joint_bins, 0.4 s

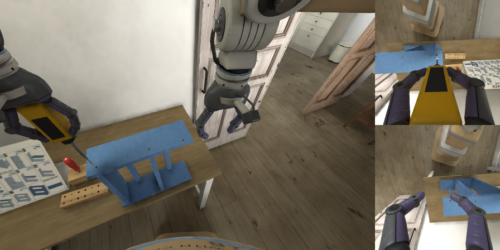R joints 122 8 -95 100 -84 31 79, 336 -90 511, 0 0 -100, -25 97 0, 52, tips 0 -35 146, 0 34 147. L joints 149 36 -125 120 -72 42 96, 316 281 544, -2 0 -100, -35 94 1, 35, tips 0 25 145, 0 -26 146. Torso joints 745. Base. Camera 95 -3 812, 66 -2 -75, -4 -100 0

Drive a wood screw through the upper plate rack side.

128 129 128 129 128 128 128 106 128 128 128 128 128 128 127 127 129 128 130 128 130 40 128 128 128 128 128 128 128 128 128 128
